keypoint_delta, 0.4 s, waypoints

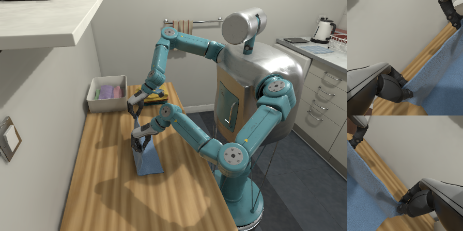R -193 615 905, -10 99 -4, -92 -11 -37, 0, tips 17 40 125, 22 53 126, 4 44 125. L -137 628 678, -12 99 -1, 99 12 11, 0, tips 16 -39 125, 21 -51 126, 4 -51 125. Base. Camera 772, 0 56 83, 100 0 0

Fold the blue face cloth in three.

R514505504494500497494498497t504542476i497471484m502488492 L514504504499501500490499499t505458475i497528484m501513492 B500500500
